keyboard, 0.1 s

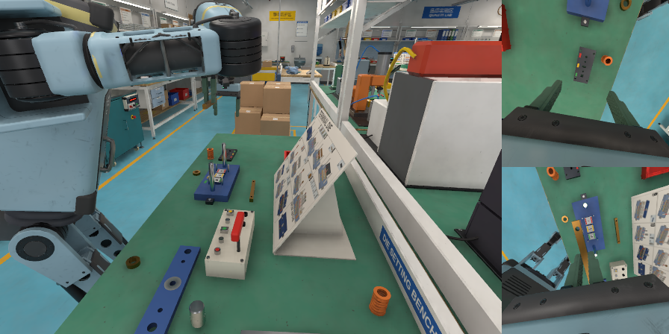R -129 147 835, -3 100 0, 99 3 -12, 11. L -103 254 1105, -2 100 -1, -99 -2 16, 84. Base. Camera 449, 0 42 91, 100 0 0

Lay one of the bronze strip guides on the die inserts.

R> f9 x11 L> f9
